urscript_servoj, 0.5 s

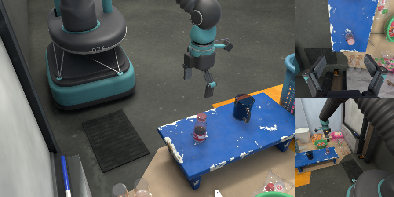R joints -22 49 76 0 55 106, 690 256 345, 0 0 -100, 99 12 0, 96. Torso joints 64. Camera 1245 -101 836, -73 25 -63, 35 93 -3
servoj([-0.3876, 0.8598, 1.3215, -0.0039, 0.9562, 1.8420])
rq_move(0)
set_torso([0.064])

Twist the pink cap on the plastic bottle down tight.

halt
